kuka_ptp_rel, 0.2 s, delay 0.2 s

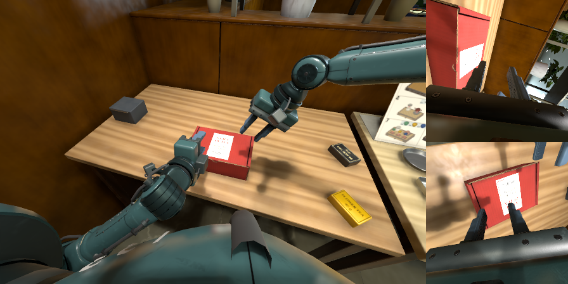R joints 118 29 -123 100 126 -46 58, 473 -39 183, 6 43 -90, 9 90 43, 40. L joints 8 24 -45 142 -28 -76 -44, 424 100 171, 95 -10 -28, 28 -1 96, 40. Torso joints 335. Base. Head 9 46. Camera 109 13 504, 69 11 -71, 16 -99 0

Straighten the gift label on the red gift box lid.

END
